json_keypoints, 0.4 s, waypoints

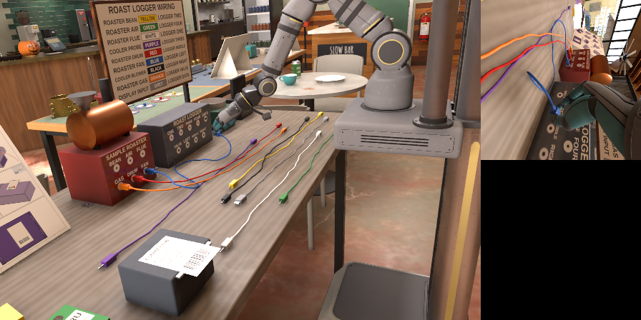R 559 142 77, 63 -16 -76, 34 94 8, 3, tips 13 28 104, 13 49 105, 5 37 53. Base. Camera -43 1157 448, 43 -82 -37, -90 -43 -8
{"arm": {"points": [483.5, 161.2, 168.1, 555.2, 131.1, 76.0, 562.8, 152.4, 77.8], "thumb": [12.8, 28.0, 104.4], "index": [13.2, 49.3, 105.3], "middle": [5.4, 37.4, 53.3]}, "base": [0.0, 0.0, 0.000]}

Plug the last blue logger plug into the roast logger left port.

{"arm": {"points": [501.3, 176.8, 169.8, 570.3, 165.1, 71.8, 571.1, 185.1, 72.0], "thumb": [14.0, 42.1, 99.4], "index": [15.3, 35.7, 100.2], "middle": [5.4, 37.4, 53.1]}, "base": [-0.1, -0.5, 0.000]}
